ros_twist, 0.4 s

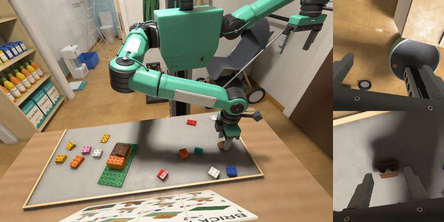R 593 19 47, 0 1 -100, 99 -11 0, 50. L 398 370 320, 0 0 -100, 0 -100 0, 110. Base. Camera 954 -251 567, -76 9 -65, 17 98 -7

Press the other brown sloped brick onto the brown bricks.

right_twist: {linear: {x: -0.001, y: -0.001, z: -0.035}, angular: {x: 0.00, y: 0.01, z: 0.00}}
right_gripper: {position: 0.018}
left_twist: {linear: {x: 0.000, y: 0.000, z: 0.000}, angular: {x: 0.00, y: 0.00, z: 0.00}}
left_gripper: {position: 0.110}
cmd_vel: {linear: {x: 0.000, y: 0.000}, angular: {z: 0.000}}
